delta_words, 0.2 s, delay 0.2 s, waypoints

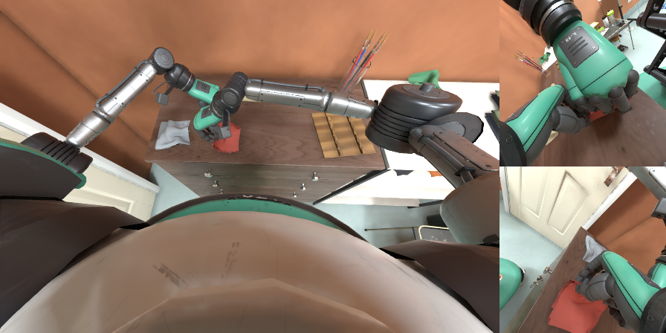R -127 486 303, 5 100 1, -100 5 7, 1, tips 13 36 125, 21 52 126, 4 52 126, -13 47 122, -28 49 109. L -120 486 392, 5 100 -2, -100 6 8, 0, tips 15 -36 126, 22 -51 126, 4 -52 124, -13 -47 121, -27 -49 109. Base. Head 6 66. Camera 721, 0 92 38, 100 0 0

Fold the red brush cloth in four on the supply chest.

R left 20 down 19 away 1 tipnear 1 tipleft 3 close 1t503515495i500494498m500496498r500500500l500501500 L left 18 down 18 away 1 tipright 1 close 1t500484495i499505498m500501499r500499500l500499500 B500501500 E499500
